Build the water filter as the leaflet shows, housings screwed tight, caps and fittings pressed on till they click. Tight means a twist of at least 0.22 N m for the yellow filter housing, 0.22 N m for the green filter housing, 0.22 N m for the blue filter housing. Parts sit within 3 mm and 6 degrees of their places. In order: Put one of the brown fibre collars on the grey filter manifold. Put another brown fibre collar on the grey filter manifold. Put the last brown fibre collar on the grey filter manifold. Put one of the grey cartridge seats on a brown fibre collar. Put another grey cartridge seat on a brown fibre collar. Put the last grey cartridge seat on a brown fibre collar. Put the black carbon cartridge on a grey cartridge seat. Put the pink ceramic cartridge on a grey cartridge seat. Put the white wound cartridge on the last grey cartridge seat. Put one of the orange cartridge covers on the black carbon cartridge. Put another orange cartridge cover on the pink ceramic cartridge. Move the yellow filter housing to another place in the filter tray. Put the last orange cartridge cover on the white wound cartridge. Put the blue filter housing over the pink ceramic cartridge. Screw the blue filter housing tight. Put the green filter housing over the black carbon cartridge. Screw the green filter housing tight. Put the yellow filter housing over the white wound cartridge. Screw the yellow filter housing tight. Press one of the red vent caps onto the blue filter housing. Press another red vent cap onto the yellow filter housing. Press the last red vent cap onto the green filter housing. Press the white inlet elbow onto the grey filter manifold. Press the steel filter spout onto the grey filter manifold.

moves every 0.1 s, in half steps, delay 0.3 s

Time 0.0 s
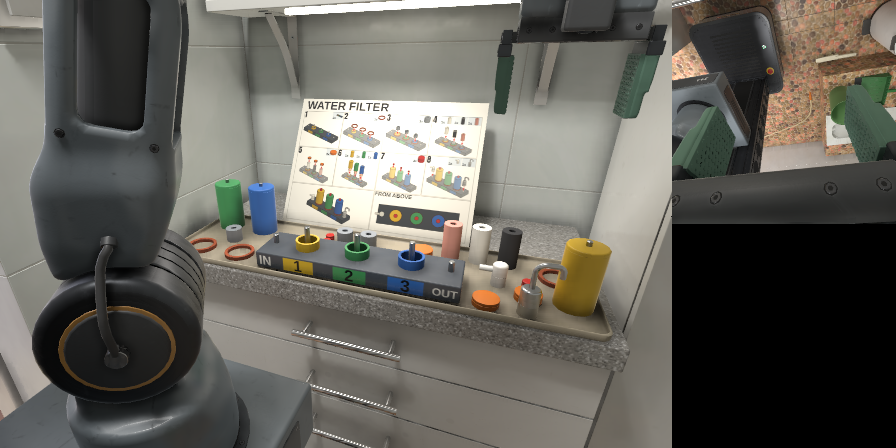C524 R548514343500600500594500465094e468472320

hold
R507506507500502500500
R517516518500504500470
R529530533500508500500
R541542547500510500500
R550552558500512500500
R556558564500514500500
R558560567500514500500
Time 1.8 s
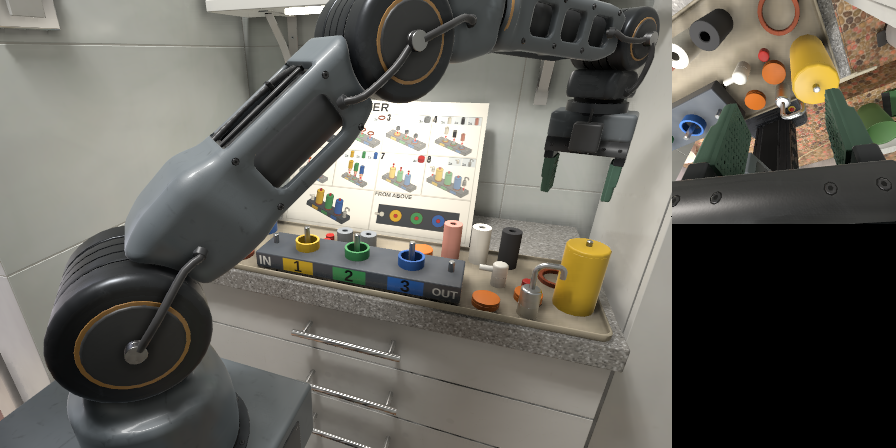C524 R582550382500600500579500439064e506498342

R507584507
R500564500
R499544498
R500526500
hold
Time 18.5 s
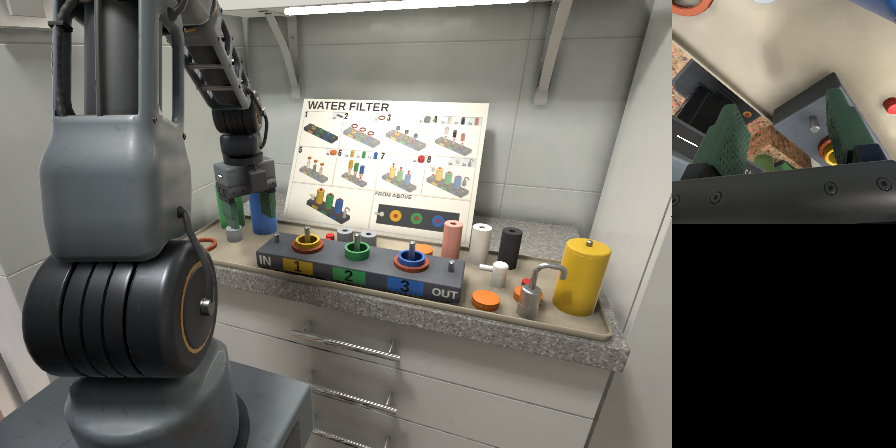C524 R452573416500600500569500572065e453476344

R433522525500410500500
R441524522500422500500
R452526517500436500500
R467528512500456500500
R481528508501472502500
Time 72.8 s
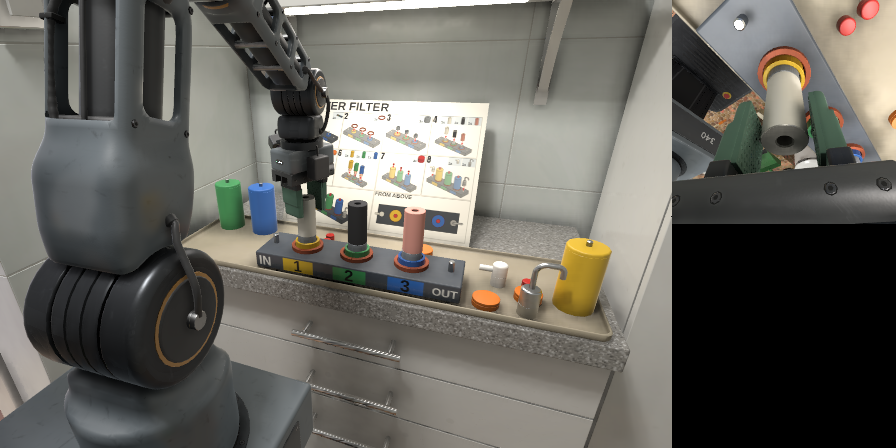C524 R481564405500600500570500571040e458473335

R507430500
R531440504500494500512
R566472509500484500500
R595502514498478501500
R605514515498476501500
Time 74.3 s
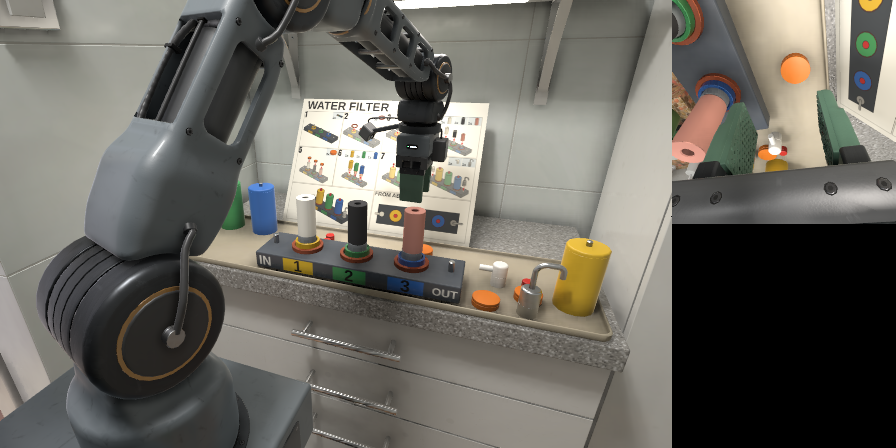C524 R533563413499600500536500593052e482486351

R500566500
R497548499
R500528500
R500512500
R500502500
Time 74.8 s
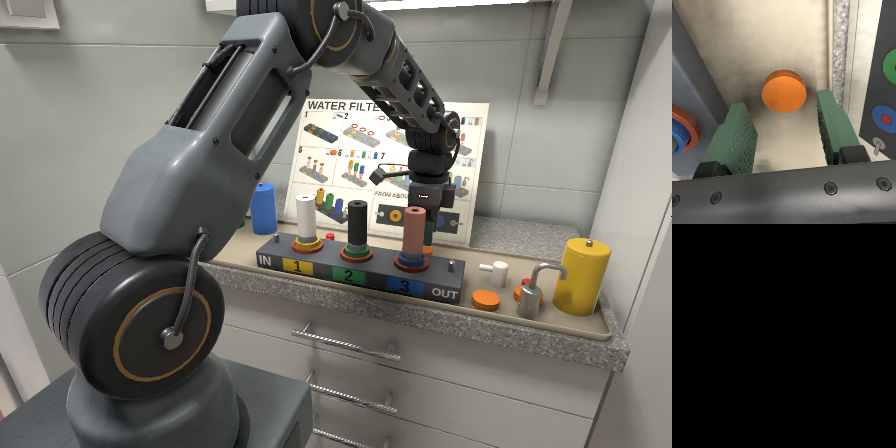C524 R535582413500600500534500594052e487492356

hold
hold
R500512500
R497522499
R497524499
R500518500500500500493
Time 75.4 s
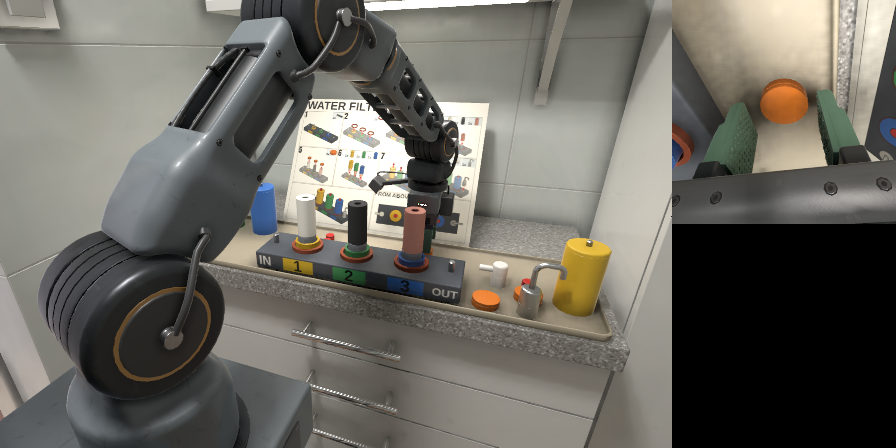C524 R535585413500600500534500594052e488493357

R500512500
hold
R500500500
R500500500500500500493
hold
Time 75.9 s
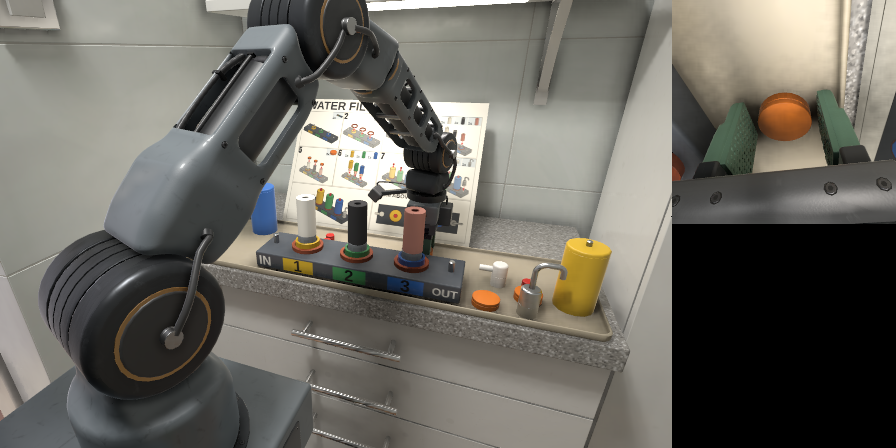C524 R535589413500600500535500594045e489494358

R500500500500500500493
hold
hold
R500480500
R500458500
R500432500
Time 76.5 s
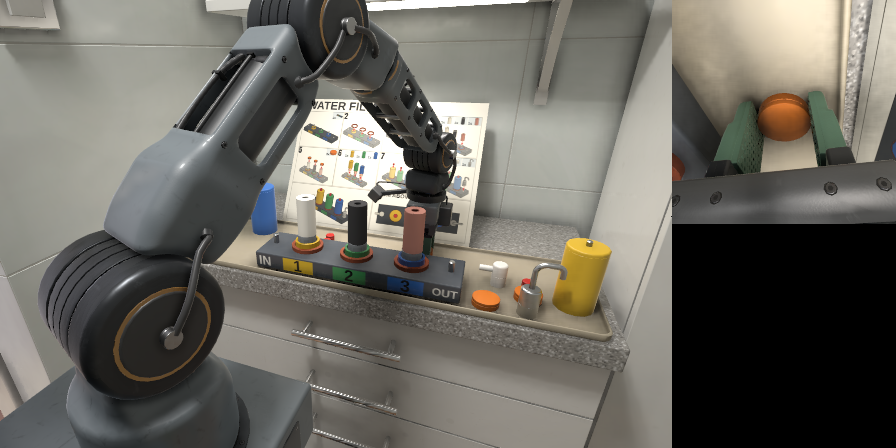C524 R535589413500600500535500594040e489494358

R496416498
R483402492
R466400484
R444412472
R427428462
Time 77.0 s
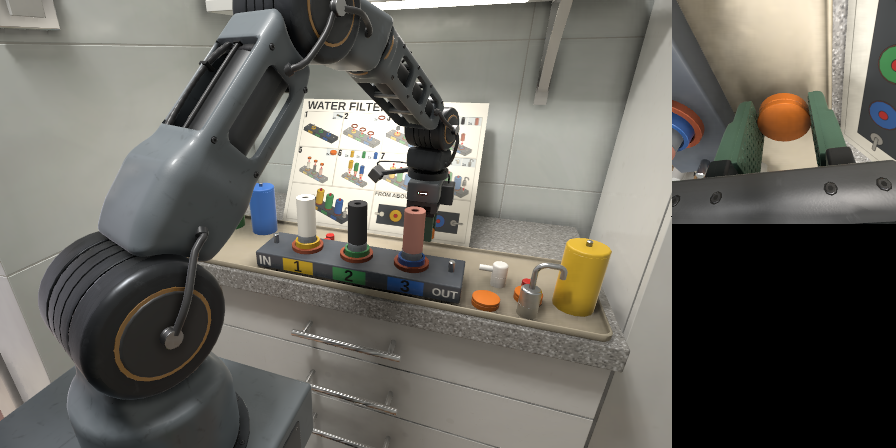C524 R534574413500600500535500594040e484488353

R414442456
R409456457
R416468460
R429480465
R450498475
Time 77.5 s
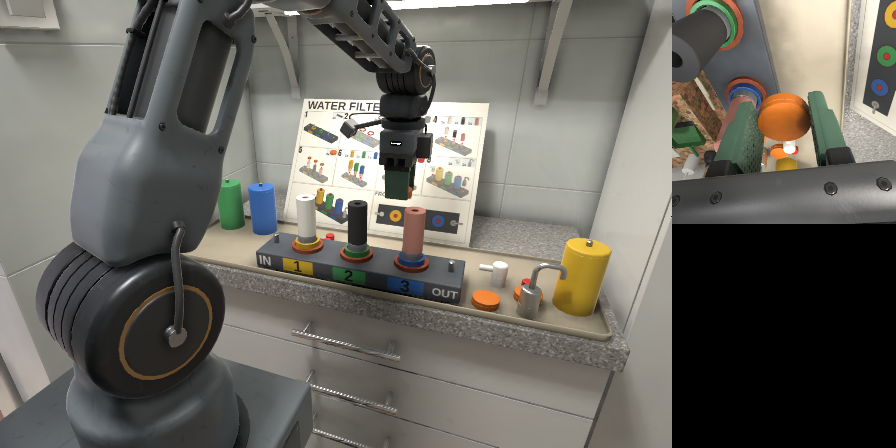C524 R519555405500600501534499594040e472477341

R470510484
R487510494
R496504498
R500502500
hold
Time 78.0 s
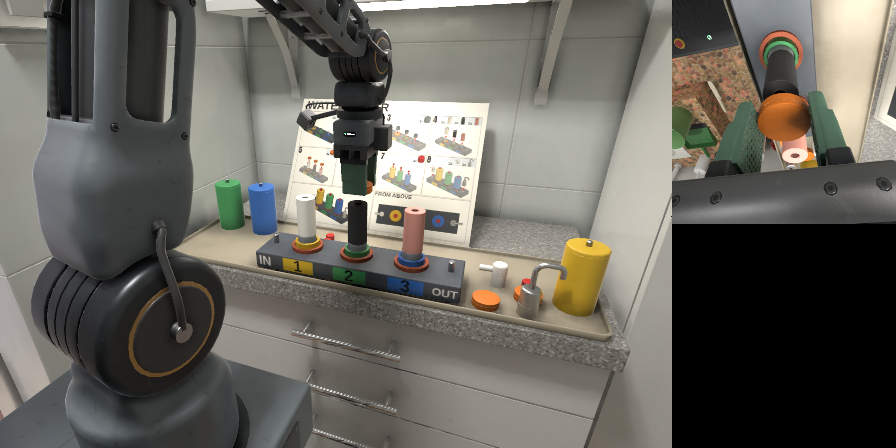C524 R503552397500600500534500594040e461472330

hold
R500506500
R500512500
R501516502
R501516502
R500516500
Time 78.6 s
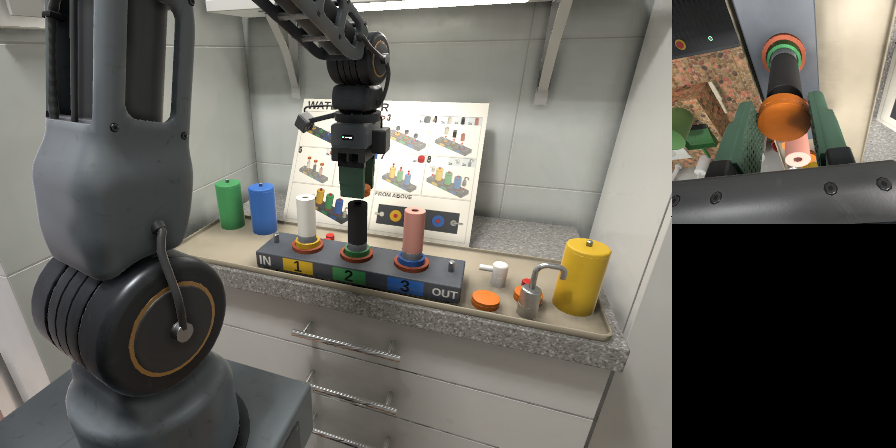C524 R503553397500600500534500594040e461472330

R499514498
R500512500
R500512500
R500508500
R500504500
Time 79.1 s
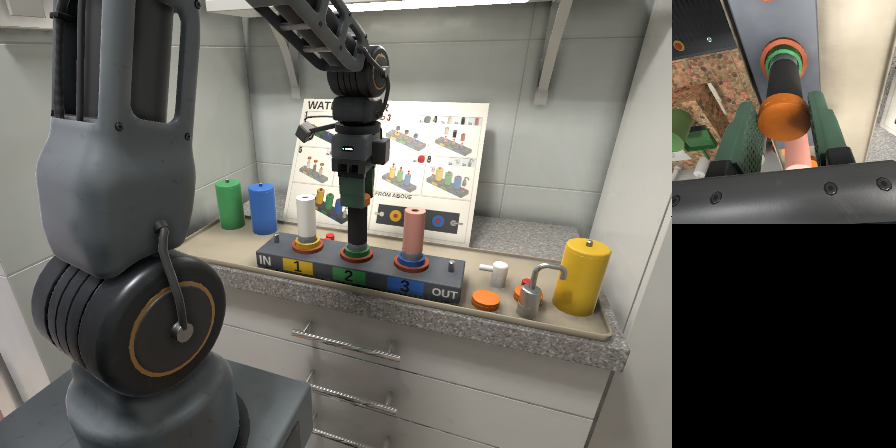C524 R503557397500600500534500594040e462473332

hold
hold
R500500500500500500510
R500500500500500500508
hold
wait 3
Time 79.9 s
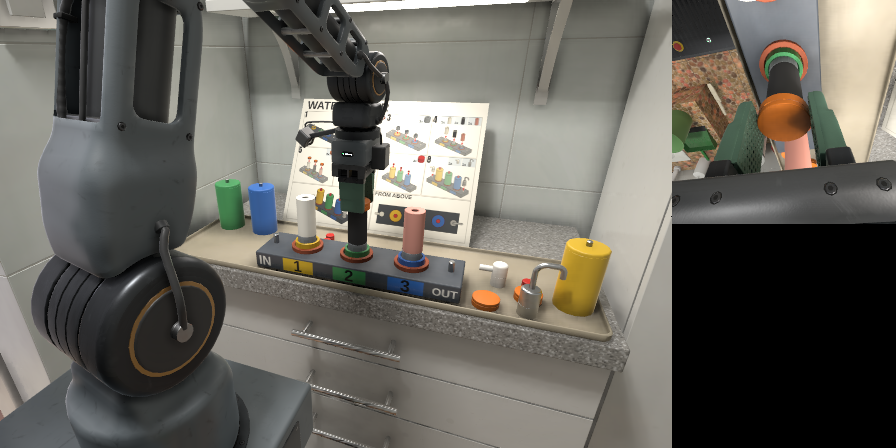C524 R503558397500600500534500594040e463473332

R502488499
R506466498500504500500
R521450491499522498497
R545446480498550497500
R567464470494574494500
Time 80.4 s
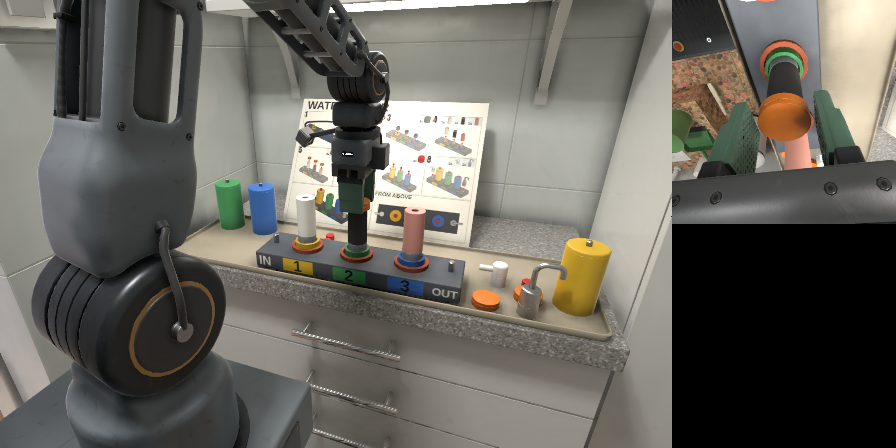C524 R503557397500600500535500594048e462473331

R581492463494588494500
R587514462494594494500
R588520459492598496500
R586522460491598497500
R586522460491598497500
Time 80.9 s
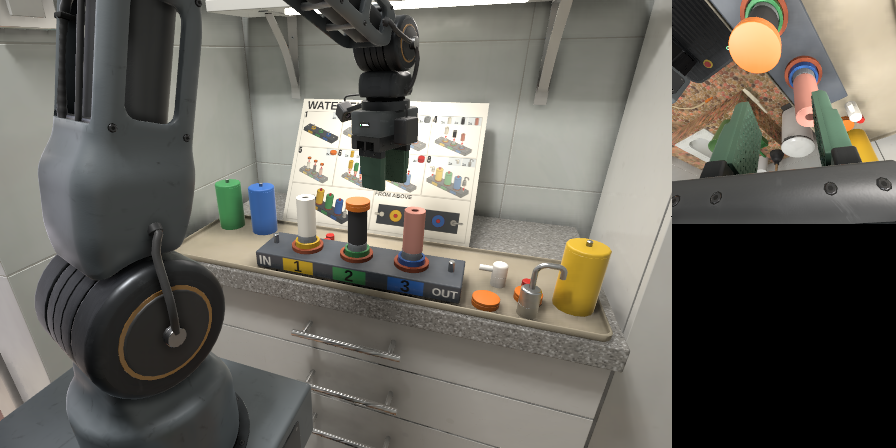C524 R518549391502600496580501560045e466473331

R585522461490598499500
R585522461491598501500
R580538464491592501500
R570568468494580502500
R548590478497558502500
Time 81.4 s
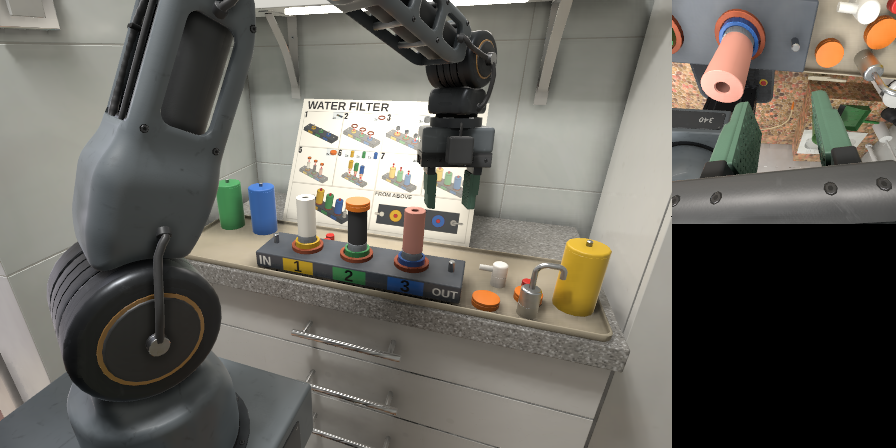C524 R540554380496599488597501476045e481479337

R524594489498528501500
R505580497
R498560501
R498536501
hold
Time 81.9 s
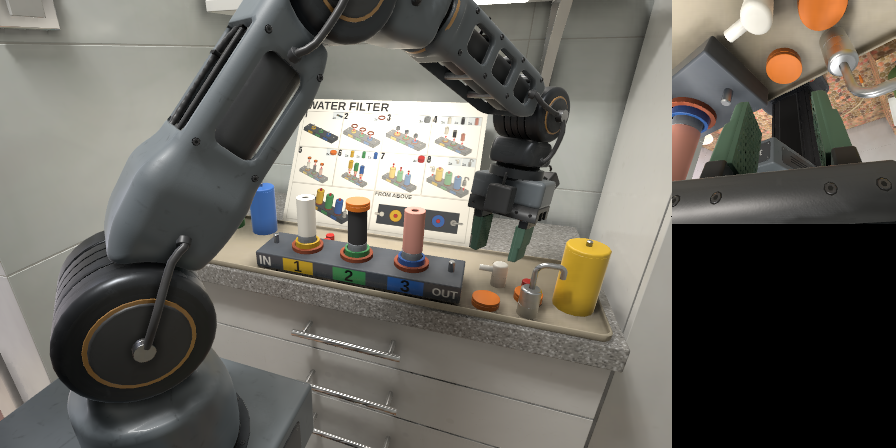C524 R554573374487598488572501431045e495489341

hold
hold
hold
R500512500
R501524502500502500500
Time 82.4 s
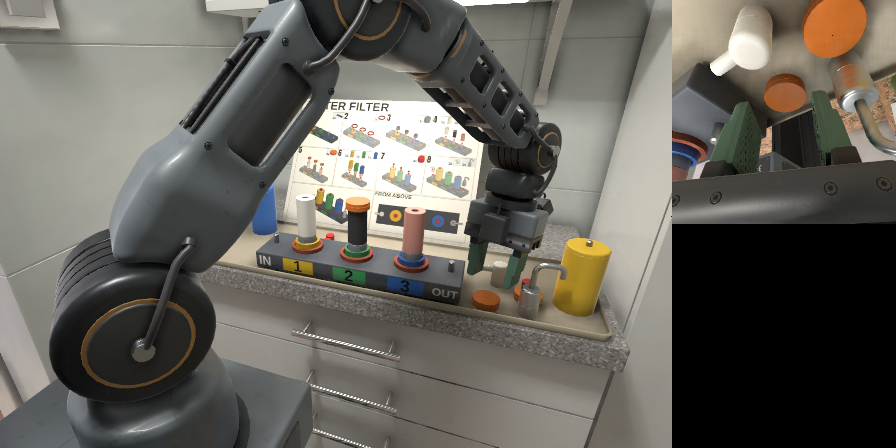C524 R553580375488598488572500431045e496490342

R501534502
R501534502
R500526500
R500518500500500500493
R500510500
R500506500
